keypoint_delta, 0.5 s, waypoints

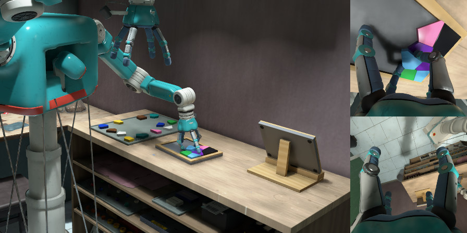R -77 172 1080, 0 100 0, 36 0 93, 126, tips 0 -73 123, 72 0 123, 0 72 123, -72 0 123. L 92 640 1738, 16 99 -2, 91 -14 40, 33, tips 0 23 124, 83 0 118, 0 -23 124, -86 0 117. Base. Camera 676, 1 28 96, 100 -5 0

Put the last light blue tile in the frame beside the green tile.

R500500500 L497482506512498505488501495t500507500i508500495m500493500r494500495 B500500500
